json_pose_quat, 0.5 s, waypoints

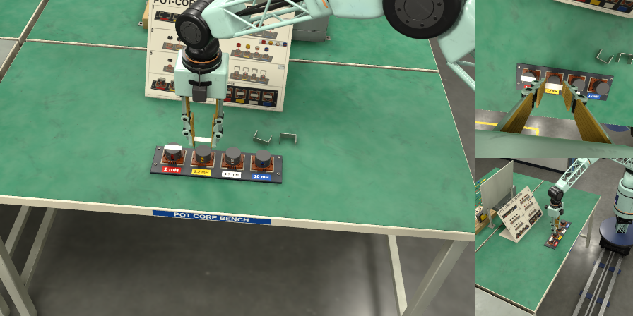R 714 698 98, 0 -1 -100, -33 -94 1, 45. Base. Camera -243 921 1065, 65 -22 -73, -27 -96 5
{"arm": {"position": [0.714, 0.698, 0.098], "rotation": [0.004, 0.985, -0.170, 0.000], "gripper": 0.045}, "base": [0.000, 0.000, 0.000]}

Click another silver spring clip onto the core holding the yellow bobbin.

{"arm": {"position": [0.714, 0.697, 0.096], "rotation": [0.001, 0.986, -0.165, -0.002], "gripper": 0.032}, "base": [0.000, -0.001, 0.000]}
